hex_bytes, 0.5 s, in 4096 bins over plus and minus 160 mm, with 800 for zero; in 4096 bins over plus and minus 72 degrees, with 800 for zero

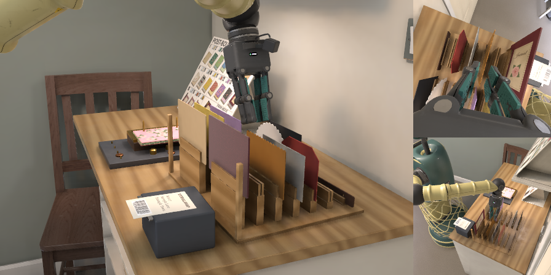R 99 262 944, 15 94 -31, -91 1 -41, 22. Base. Camera 463, 0 31 95, 100 0 0

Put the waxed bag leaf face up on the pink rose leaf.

73F81F9EC800800800CE9800800800
